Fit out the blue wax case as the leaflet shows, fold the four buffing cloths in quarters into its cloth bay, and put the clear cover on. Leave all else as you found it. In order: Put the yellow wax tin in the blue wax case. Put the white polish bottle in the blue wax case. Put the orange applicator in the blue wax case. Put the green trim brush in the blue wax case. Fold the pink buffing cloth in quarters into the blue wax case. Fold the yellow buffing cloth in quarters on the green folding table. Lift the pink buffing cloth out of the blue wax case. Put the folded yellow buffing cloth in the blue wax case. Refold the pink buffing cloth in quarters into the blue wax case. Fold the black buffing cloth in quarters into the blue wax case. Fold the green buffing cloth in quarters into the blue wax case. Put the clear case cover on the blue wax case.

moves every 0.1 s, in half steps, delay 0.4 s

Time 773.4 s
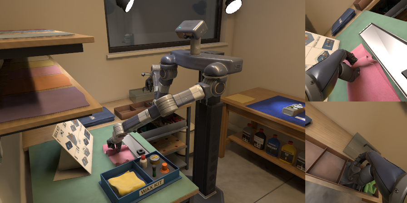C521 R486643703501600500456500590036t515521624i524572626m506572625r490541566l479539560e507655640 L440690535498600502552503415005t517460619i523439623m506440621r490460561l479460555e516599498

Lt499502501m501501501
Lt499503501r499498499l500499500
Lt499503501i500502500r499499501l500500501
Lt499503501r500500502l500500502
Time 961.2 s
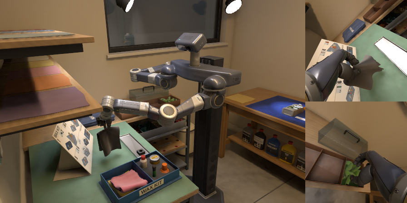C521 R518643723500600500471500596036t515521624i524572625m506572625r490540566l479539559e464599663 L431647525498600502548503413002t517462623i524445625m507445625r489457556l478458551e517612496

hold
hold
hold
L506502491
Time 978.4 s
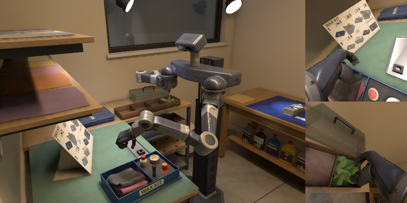C521 R531656734500600500478500597036t515521624i524572625m506572625r490540566l479539559e474606675 L464651493501595530599503488034t515478624i524429625m506429625r491460566l479461560e560636468

R511508506500502500500 L501484516509492498500
R505502503 L502490509
R504500501 L502496502502498500500
L502498498
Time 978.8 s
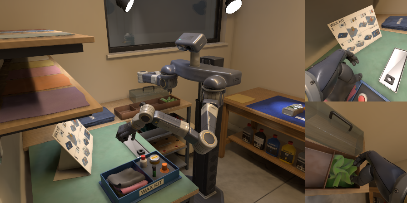C521 R535660737500600500480500598036t515521624i524572625m506572625r490540566l479539559e477608677 L464644500499591541600500501034t515478624i524429625m506429625r491460566l479461560e558635468

hold
hold
hold
R502502502500492500500t500502500m500499500
R501506504500486500500t500507499i500498500m500497499r500500499l500500499
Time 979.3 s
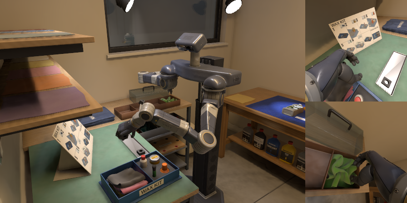C521 R535660738501600500480500598036t515521624i524572625m506572625r490540566l479539559e477608677 L463643500499591542600500503034t515478624i524429625m506429625r491460566l479461560e558635468

R500512508500478500500t500502500i500500501m500499500r500501500l500499500
R498514512500470500500t500506499i500497500m500497500r500500499l500500499
R498516512500468502500t500499501m500499501r500500501l500500501
R496516511500468502500t500504499i500497499m500498499r500500499l501500500e525502517
R496516511500468500500t500498500i500499500m500501500r500500501
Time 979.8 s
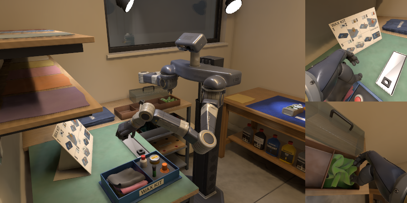C521 R535661738501600500473500596031t515525624i524571625m506570625r490540566l479539559e479609679 L463643500499591542600500503034t515478624i524429625m506429625r491460566l479461560e558635468

R498514512500468500500t500498500m500501500
R498516512500470500500m500501501
R498516512502470502500
R498516512500468502500
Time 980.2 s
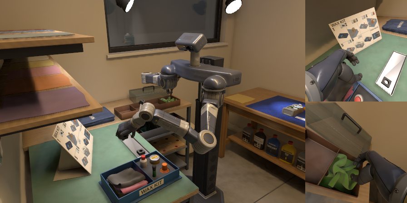C521 R533665741501600500448501585026t515527624i524569625m506569625r490540566l479539559e485610683 L463643500499591542600500503034t515478624i524429625m506429625r491460566l479461560e558634468

R498514512500468500500e530504514
R498514512500470500500
R498518510500472500500
R499526506500480500500
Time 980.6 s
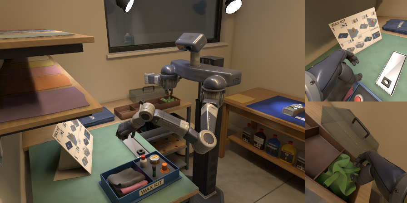C521 R533669744500600500432500573030t515525624i524569625m506570626r490540566l479539559e492613686 L463643500499591542600500503034t515478624i524429625m506429625r491460566l479461560e558635468

R501534504502490500500
R502536502502496502500
R502536500
R504536499500500500500
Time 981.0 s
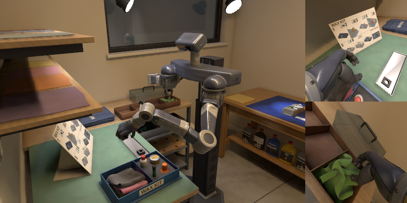C521 R532672746501600500417501556030t515524624i524569625m506570626r490540566l479539559e497615688 L463643500499591542600500503034t515478624i524429625m506429625r491460566l479461560e558634468

R502536498
R502526500
R500516500e503518496
R500506498e499514496
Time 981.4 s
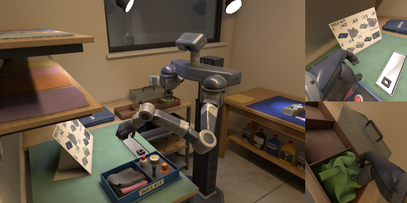C521 R531680747500600500416500554030t515524624i524569625m506570626r490540566l479539559e499620688 L463643500499591542600500503034t515478624i524429625m506429625r491460566l479461560e558634468

R502502498
hold
hold
Rt500504500i500496500m500495500
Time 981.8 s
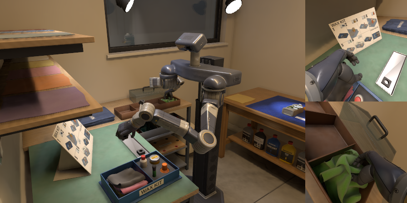C521 R531686747501600500416500553030t515524624i524569625m506570626r490540566l479539559e500623687 L463643500499591542600500503034t515478624i524429625m506429625r491460566l479461560e558634468

Ri500495500m500494500
Rt500504500i500495500m500494500
Rt500504500i500495500m500494500
Ri500495500m500494500
Rt500503500i500495500m500494499
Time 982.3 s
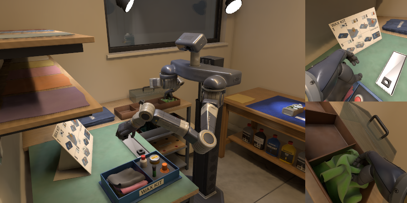C521 R531686747501600500416500554026t515526624i524567625m506567626r490540566l479539559e500624687 L463643500499591542600500503034t515478624i524429625m506429625r491460566l479461560e558634468

Rt500504500i500495500m500494499
Rt500504500i500495500m500494500
Rt500504500i500494500
Rt500505500i500494500m500494500
